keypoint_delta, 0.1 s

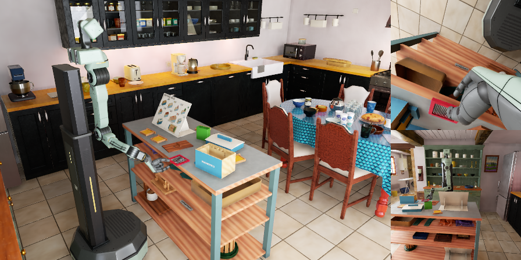R -197 1002 1802, 91 5 41, -9 99 8, 17, tips 20 30 148, 20 81 150, 8 52 90, -13 49 80. Base. Camera 1007, 0 39 92, 100 1 0

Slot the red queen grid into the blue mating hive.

R502500502500505500500496499t500500500i500499500m500500500r500500499
